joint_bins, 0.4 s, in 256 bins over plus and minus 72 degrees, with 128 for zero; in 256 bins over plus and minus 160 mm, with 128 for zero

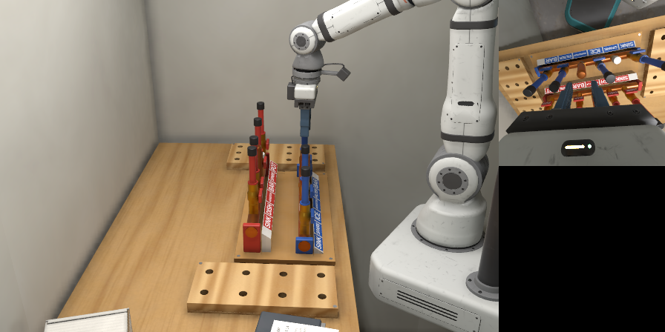R joints -8 -2 121 0 61 161, 422 49 237, 0 0 -100, -45 89 0, 35. Torso joints 473. Base. Camera -246 1136 749, 55 -71 -43, -80 -61 -2

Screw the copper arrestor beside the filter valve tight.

128 122 108 128 154 128 82 128 128 128 128
